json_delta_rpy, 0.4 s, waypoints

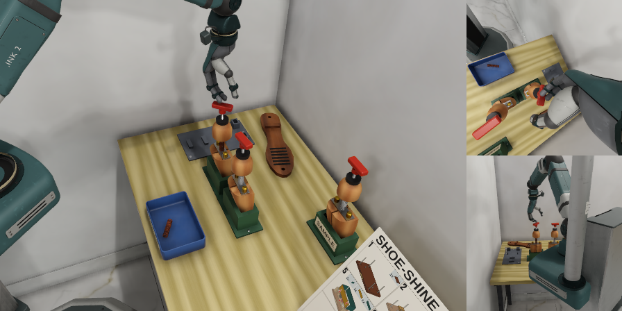R 551 -261 1101, -20 -57 -80, 26 76 -60, 45, tips 15 17 124, 21 77 126, 4 77 125. Base. Camera -188 -633 1687, 65 31 -69, 46 -89 4

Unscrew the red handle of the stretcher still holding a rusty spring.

{"arm": {"position": {"x": -10.0, "y": 13.5, "z": -1.4}, "rotation": {"roll": -0.4, "pitch": -0.1, "yaw": -54.6}, "grip": 0.46, "thumb": {"thumb_x": -0.6, "thumb_y": 0.1, "thumb_z": 0.0}, "index": {"index_x": 0.0, "index_y": -1.0, "index_z": 0.0}, "middle": {"middle_x": 0.0, "middle_y": -0.5, "middle_z": 0.0}}, "base": {"forward": -0.1, "left": 0.0, "turn_left": 0.0}}
